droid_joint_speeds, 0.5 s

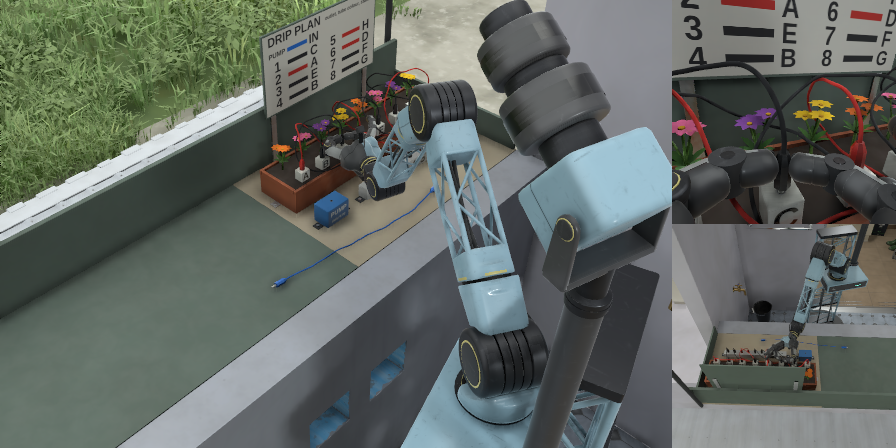R joints 47 48 2 103 -9 -55 93, 743 -643 1058, 79 -61 -9, -62 -79 -1, 6, tips 0 -16 157, 30 94 176, 0 13 159, -30 95 176. Torso joints 517. Camera -88 957 2276, 36 -67 -65, -88 -47 0

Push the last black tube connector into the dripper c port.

[0.02, 0.02, 0.01, -0.01, -0.06, -0.01, 0.03, 1.00, 0.000, 0.000, 0.000, 0.000, 0.000, 0.000, 0.000, 0.000, 0.000, 0.000, 0.000, 0.000, -0.001]
